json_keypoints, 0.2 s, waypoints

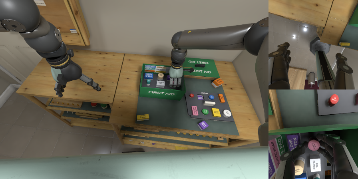R 585 -284 918, -7 -14 -99, -99 16 5, 28, tips 0 -22 145, 23 17 146, 0 23 148, -23 17 146. L 409 210 1142, 0 0 -100, 0 -100 0, 126, tips 0 76 145, 23 -74 147, 0 -74 147, -23 -74 147. Base. Camera 126 -3 1550, 55 -3 -84, -4 -100 0
{"right": {"points": [594.1, -267.4, 1036.5, 609.0, -288.2, 916.8, 561.5, -280.6, 919.2], "thumb": [0.0, -22.4, 145.5], "index": [23.0, 17.1, 145.6], "middle": [0.0, 23.5, 147.7], "ring": [-23.0, 17.3, 145.8]}, "left": {"points": [408.9, 210.4, 1261.5, 408.7, 137.2, 1141.6, 408.6, 283.3, 1141.4], "thumb": [0.0, 75.7, 144.9], "index": [23.0, -74.1, 146.5], "middle": [0.0, -74.1, 146.5], "ring": [-23.0, -74.1, 146.5]}, "base": [0.0, 0.0, 0.000]}

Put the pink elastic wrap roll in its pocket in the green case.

{"right": {"points": [593.3, -267.1, 1032.6, 601.0, -286.8, 913.3, 568.2, -281.5, 914.9], "thumb": [0.0, -17.7, 144.2], "index": [23.0, 18.5, 145.6], "middle": [0.0, 13.8, 144.9], "ring": [-23.0, 18.0, 145.9]}, "left": {"points": [408.9, 210.4, 1261.5, 408.6, 137.2, 1141.6, 408.5, 283.3, 1141.4]}, "base": [-0.1, -0.2, 0.000]}
